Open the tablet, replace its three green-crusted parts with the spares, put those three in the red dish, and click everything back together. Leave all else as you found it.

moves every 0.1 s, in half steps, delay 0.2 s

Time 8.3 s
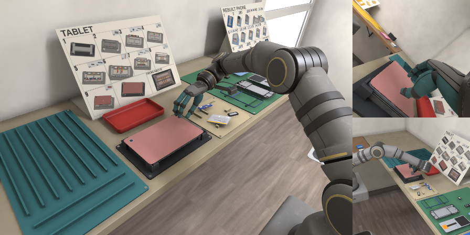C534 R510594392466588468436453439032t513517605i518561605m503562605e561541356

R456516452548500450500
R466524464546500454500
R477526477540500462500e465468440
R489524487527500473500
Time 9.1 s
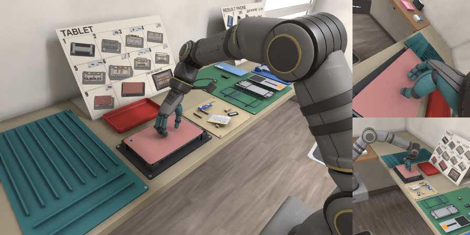C534 R501601383507599507428510431032t513517605i518561605m503562605e550524336

R494512494
R490512492
R490510492i500503501
Rm500503501
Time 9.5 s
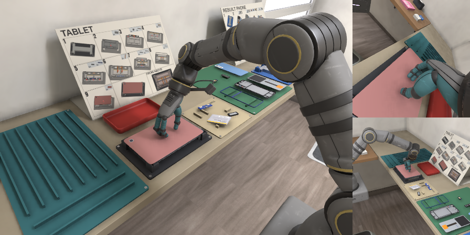C534 R500602382507599507428510431029t513517605i518558604m504559604e549524336

R494508496i500508502m500505502
R496504498i500509502
R496500498i500511502m500506502
R498496500i501511502m500506502
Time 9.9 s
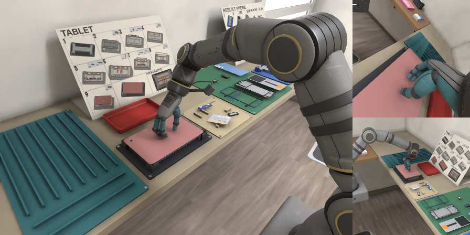C534 R499602381507599507428510431027t513517605i517556604m504559604e549524335

R498492500i501510501
R498484500
R500476500
R502478500i500496500m500498499
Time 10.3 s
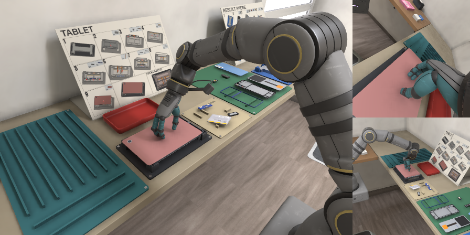C534 R499600381508599507428510431036t513517605i518567606m504565606e549524335

R502486500i499494500m500497499
Ri499494499
hold
hold
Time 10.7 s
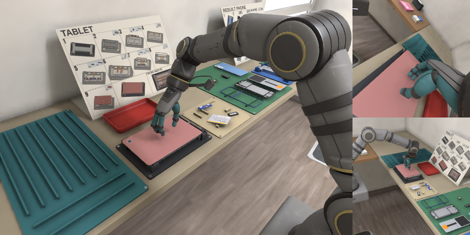C534 R499598381508599507428511431034t513517605i518564606m504563606e550523334

R488498489504500496500
R475496477508500492500
R458496460513500487500
R446498449515500485500
R437500439517500481500
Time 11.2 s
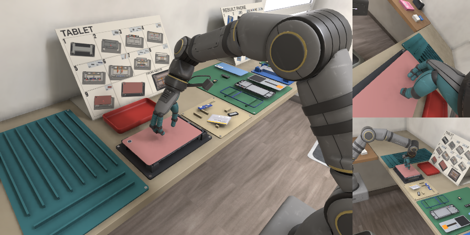C534 R498597380509599509429513431032t513517605i517561605m504562606e549522333

R433502435519500481500
R435504437519500481500
R441508443519500483500
R452512456517500485500
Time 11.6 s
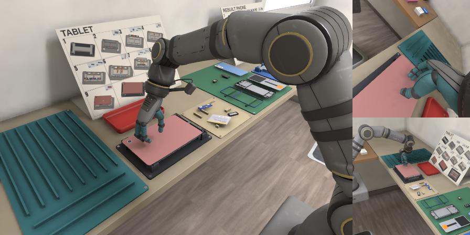C534 R487597369521596520431529434032t513517605i517561605m504562606e543521325

R466514466515498487500
R481512479
hold
R498502498502500498500
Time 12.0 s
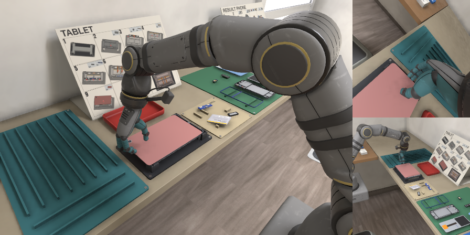C534 R480599363529592528434540436032t513517605i517561605m504562606e540522322

hold
hold
hold
hold
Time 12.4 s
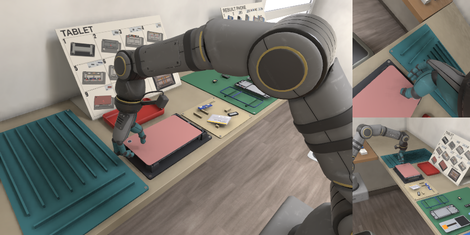C534 R479600361531590530435543437032t513517605i517561605m504562606e538523321

hold
R502498502
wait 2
R504510504
R506520506
R510524508
R511518513
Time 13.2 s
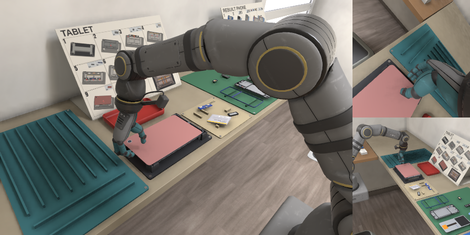C534 R479601362531590530435543437032t513517605i517561605m504562606e538523321

R513508513
R510502510
R506492506
R504482504
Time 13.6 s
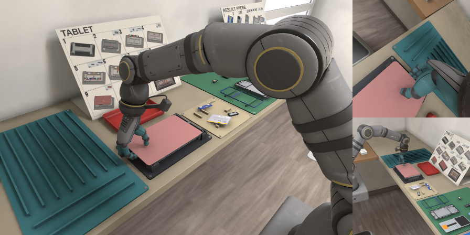C534 R481603364531590530435543437032t513517605i517561605m504562606e538523322

R504466502
R506450504
R508432508
R511418513
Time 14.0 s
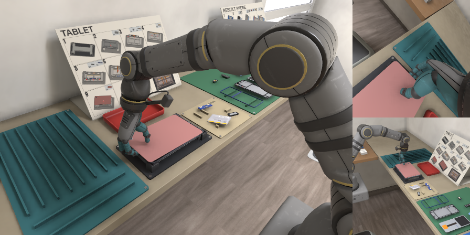C534 R481599364531590530435543437032t513517605i517561605m504562606e540522322

R519406519
R527398527
R538398536498502500500
R542404540
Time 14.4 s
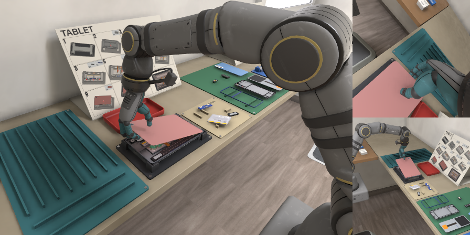C534 R483586366530590530435543437032t513517605i517561605m504562606e542520321

R535432532
hold
hold
hold
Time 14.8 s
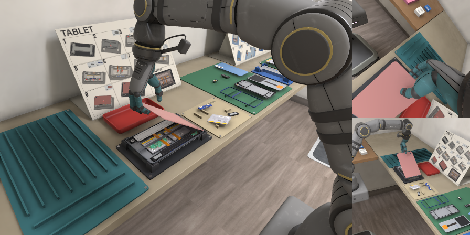C534 R490572372530591529435542437032t513517605i517561605m504562606e546518323

hold
R515480517t500503500i500498501m500497500
R531460532498500502500t500505500i500496501m500494500e504500506
R544448544498500504500i500495500
R550450546496500504500t500505500i500493500m500494500
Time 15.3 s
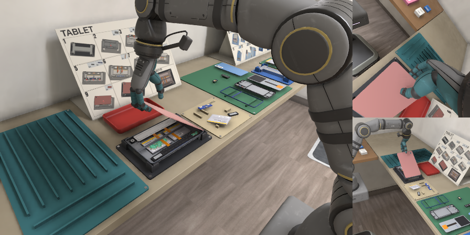C534 R491570373531591529435542437030t513518605i517561606m504561606e547518323

R548458546494500506500t500505500i500493500m500494500
R546468544492500508500t500505500i500494500m500494500
R538476538492500510500t500505500i500493500m500494500
R533482532492500510500t499505500i500493500m500494500
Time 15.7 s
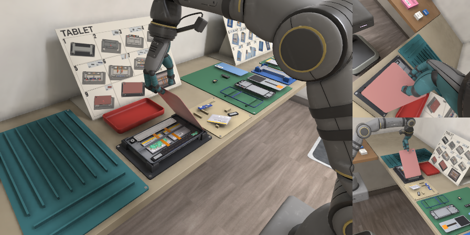C534 R498562380528592527433539436017t513524605i517553606m504553606e548518327

R525488523492500508500t499505500i500493500m500494500
R517494517494500506500t500505500i500493499m500494499
R510496510496500504500t500506500m500495499
R506498506498500504500t500506499
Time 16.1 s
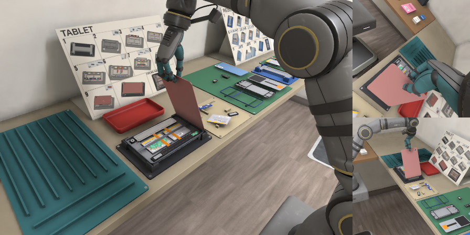C534 R503559385523595522432532434004t512530605i517546606m504546606e550519330

R502498502498500502500t500505498i500496498m500499499
Rt501513495i499490496m500496498
Rt503521490i499484493m500493496
Rt503523489i498484492m500492496
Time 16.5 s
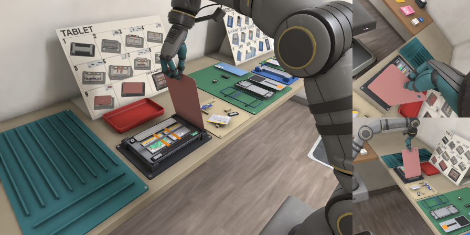C534 R504559386521595521431530434000t513533605i518543606m504544605e551520331

R502494502t503523489i499483492
R502486502
R500474502i498484492
R500466500
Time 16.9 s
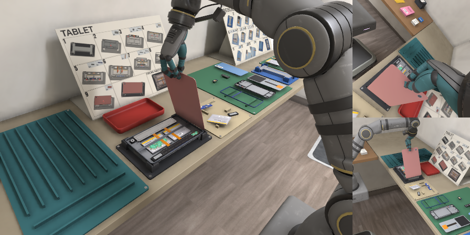C534 R504559386521596520431529434000t512534604i518541605m502543605e550520331

R500472500
R502482500
hold
hold
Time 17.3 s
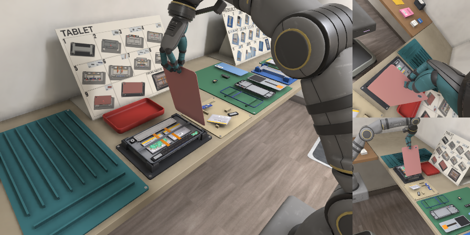C534 R504554386521596520431529434000t512534604i518541605m502542605e550521332

hold
hold
hold
R488498489
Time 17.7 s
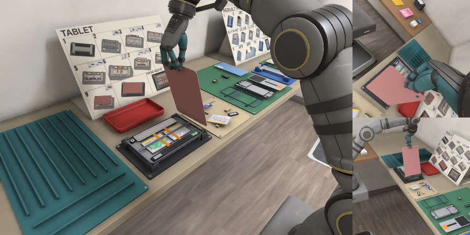C534 R504553386521596520431529434000t512534604i518541605m502542605e550521332

R475494475500500502500
R460492458
R451492446
R439496433500500502500
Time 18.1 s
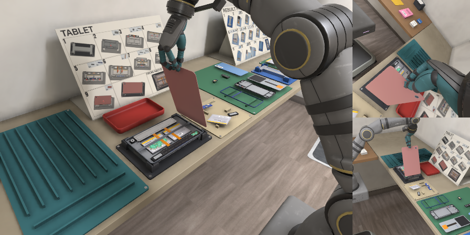C534 R503553385521596520431529434000t512534604i518541605m502542605e550521332

R428496422m502492496
R420498412
R414498408500500502500
R414498406500500504500
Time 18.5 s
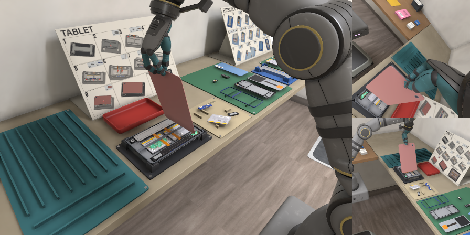C534 R493552374520596520431529434000t512534604i518541605m502542605e548518326

R416498410
R424498418500502504500
R431498427
R445498439
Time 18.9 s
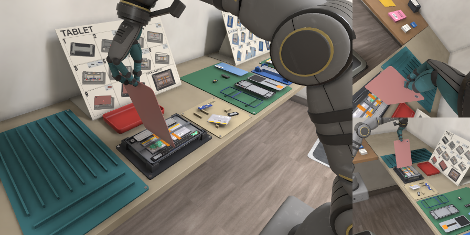C534 R477552357519596521430528434000t512534604i518541605m503543605e544518320

R454502450500500502500
R471514469
R487528485
R496538496
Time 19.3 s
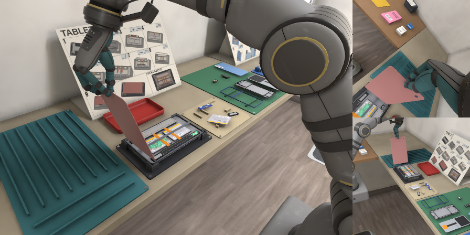C534 R468552348518596521429528435000t512534604i518541605m503543605e541520319

R500538500
R502528500
hold
hold
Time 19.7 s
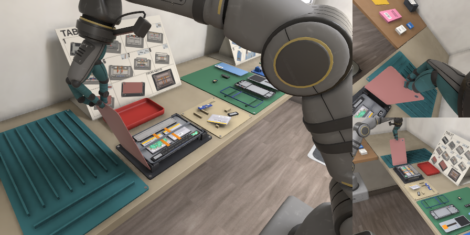C534 R466558346518596521429527435000t512534604i518541605m503543605e541519317

hold
hold
R500506504504502504500
R500510504506502506500
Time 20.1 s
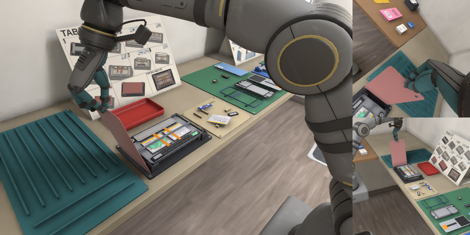C534 R466560346518596521429527435000t512534604i518541605m503543605e541519317

R502512502
R502510502502502502500
hold
hold
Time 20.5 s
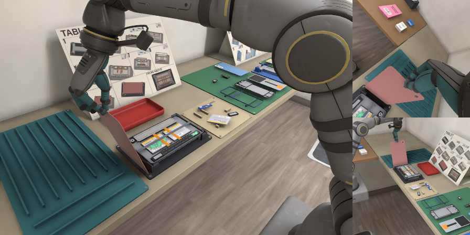C534 R466561346516596523428527436000t512534604i518541605m503543605e543517316

hold
hold
Rt501512496i499492497m500496498
Rt499500500i500499500m500499500
R502500502t500499500i500501500m500501500
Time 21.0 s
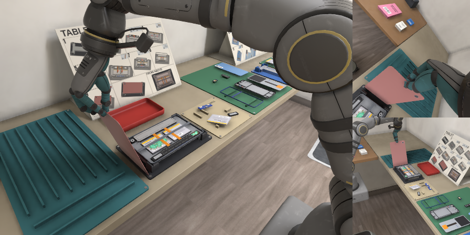C534 R466562346516596523428527436000t512534604i518542605m503543605e543517316

Rt500499500i500502500m500502500
Rt500499499i500503500m500503499
Rt500499499i500507501m500503500
Rt501492499i500515500m500509500
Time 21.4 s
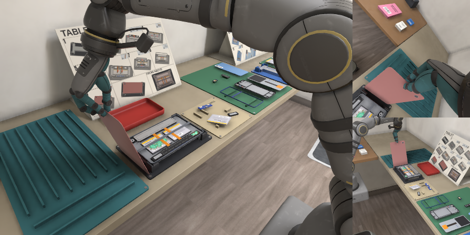C534 R466562346516596523428527436000t512530605i518542605m503545605e543517316

Rt501486499i501522498m500514500
Rt500487500i500519499m500514500
Rt500493500i500509499
hold
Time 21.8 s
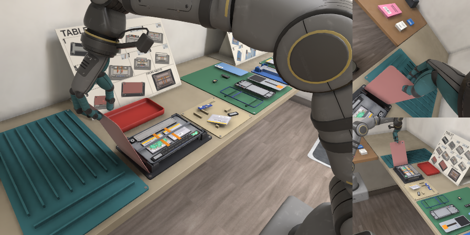C534 R466562346516596523428527436027t513519604i518560605m503557605e543517316

Ri500499500
hold
R502498502
R500498500500500498500
R496500496502500494500
R487506487504498492500
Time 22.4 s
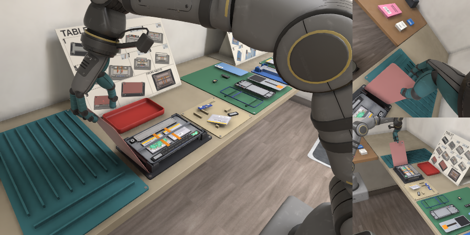C534 R466562346516596523428527436032t513517604i518562605m503562605e543517316

R473514475504498490500
R462530464504498490500
R454550458505498488500
R450564454505498488500e449538482
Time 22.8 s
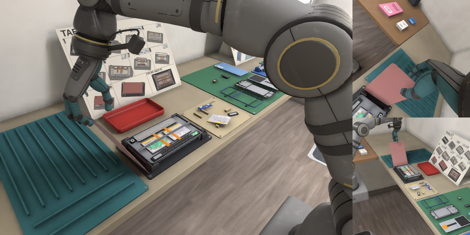C534 R464563343520595525430531436032t513517604i518562605m503562605e541519316

R446572451505498488500
R446578449506498490500
R450584452506498490500
R456588456504500492500
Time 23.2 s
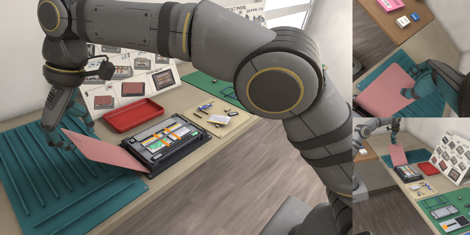C534 R454575335527592528433539437032t513517604i518562605m503562605e530527313

R462592462
R467590470
R475588477
R481578483
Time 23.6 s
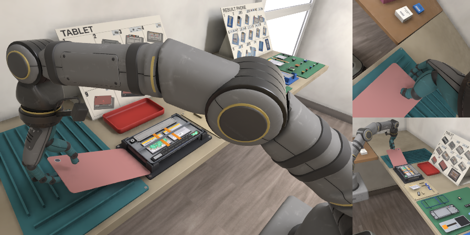C534 R447591328531590530435543438032t513517604i518562605m503562605e523535311

R484564491
R490550496
R492536498
R494524498
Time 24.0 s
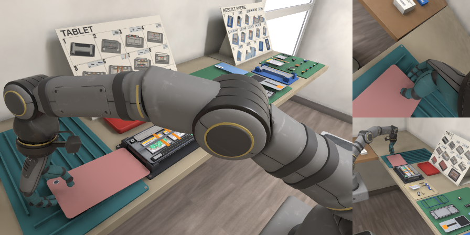C534 R444601326531590530435543438032t513517604i518562605m503562605e520539310

R494514496
R492506492
R490500490
R490490490
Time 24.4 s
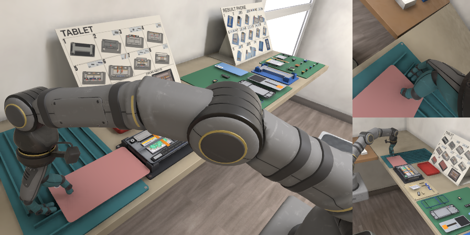C534 R443606325531590530435543438032t513517604i518562605m503562605e519542310

R492478494
R496472496
hold
hold
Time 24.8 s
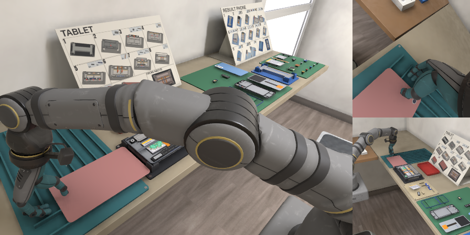C534 R441604323531590530435543438032t513517604i518562605m503562605e518544310

hold
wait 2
Rt500497501i500504501m500497498
R500498502t500489502i498513502m501486490
Rt500480501i496521500m502476473
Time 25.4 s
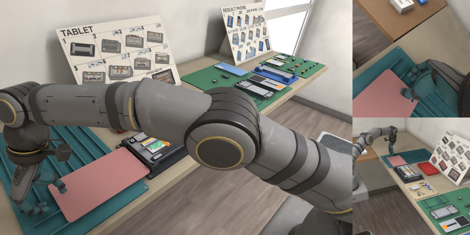C534 R441602323531590530435543438033t513517604i518563605m503561605e518543310

Rt500477499i495522498m502480465
R502498502t500482498m501490470
Rt500490498m501498483
hold
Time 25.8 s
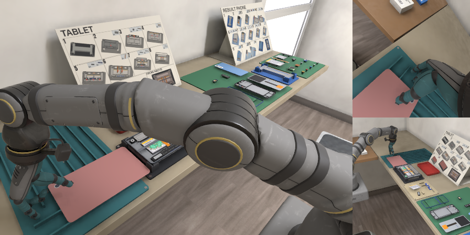C534 R441602323531590530435543438057t513493604i513587605m505537570e518544310

hold
R511490515498514504500t500504501i500497501
R525480529494528506500t500508500i500492498
R546474550492542510500t500511496i500488492
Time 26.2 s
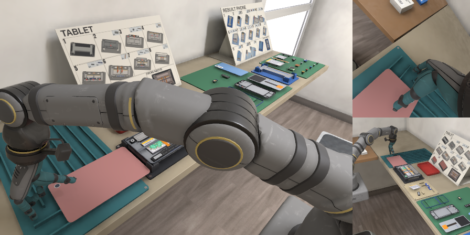C534 R441602323531591529433542438059t513491604i513587605m506537563e518543310

R563476565491550512500t500513490i500489489
R578482582491556514500t500512487i500490488
R590486592493562516500t500511490i500490493
R595490601493566516500t501511495i501490497e578428506
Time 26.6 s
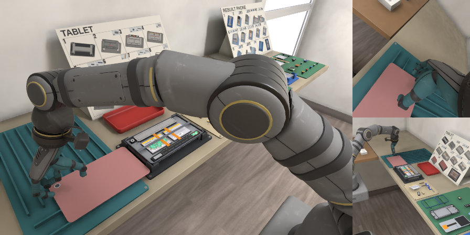C534 R450598332531594517417535457035t513506596i513571595m506537563e528529312

R599492603495568518500t501510498i501491499e576438502
R601496603497570518500t501511499i501488500
R601498603499570520500t501509500i501495500
R601500603501570520500t501506500i501495500
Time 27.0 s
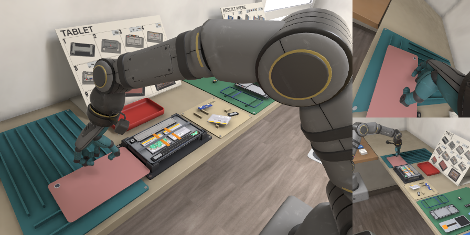C534 R466597349524597503403524491017t514519591i514559592m506537563e541518313

R601504603503570518500t500504500i500497500
R599506601505568518500t499495499i500495499m500500499
R596510595505566516500t500496500i500499500
R588514586507562514500t500502500
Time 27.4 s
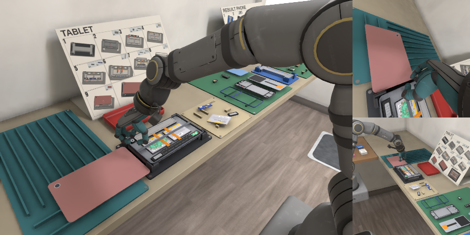C534 R482598365513599496406513531008t514524591i515553592m506537563e551512313

R575518574507560512500t501503500i500501500
R557522557510554510500t500503500
R540524540510546510500t500504498i501494498m500500499
R523518523508530506500t500501500i500499500m499500500
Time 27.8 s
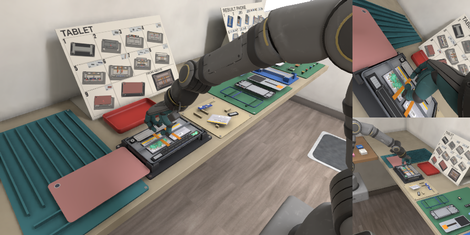C534 R495601378503600497421504562008t515525591i515553592m506537562e556510313

Rt500504498i500497498
R504504504t500500501i499503501m500500501
R502502502500502500500
hold
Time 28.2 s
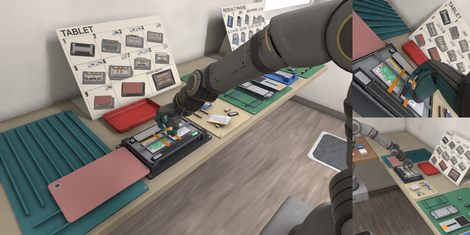C534 R498603381500600500430500572004t515528590i515550590m505537562e556510313

Rt500499500
R500502500
R500508498
R500512498
R500516498
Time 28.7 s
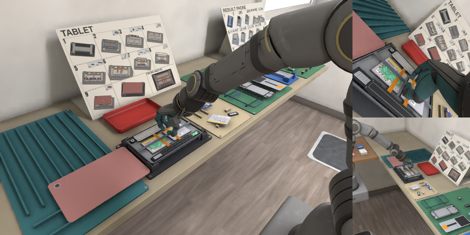C534 R498603381500600500431500572006t514526591i515553592m505537562e556511313

R500516500
R500514500
R500510500
hold
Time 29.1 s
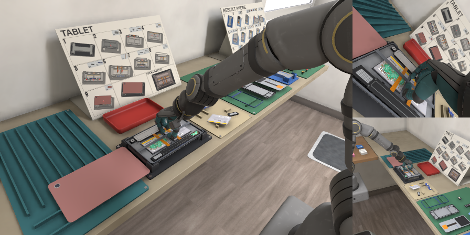C534 R498605381500600500431500572006t514526590i515553592m505537562e555511314

hold
hold
Rt500503500i500497500
Rt500505500i500495500
hold
